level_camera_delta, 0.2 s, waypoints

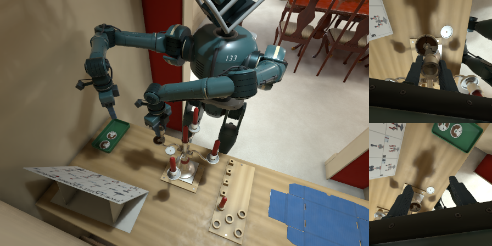R -293 605 578, 0 100 0, -30 -1 95, 70. L -94 683 528, 4 100 -2, 60 -1 80, 30. Base. Camera 961, 1 77 64, 100 -1 0

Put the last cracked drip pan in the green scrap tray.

R538518490500500500500 L546465508501514501491 B500500500
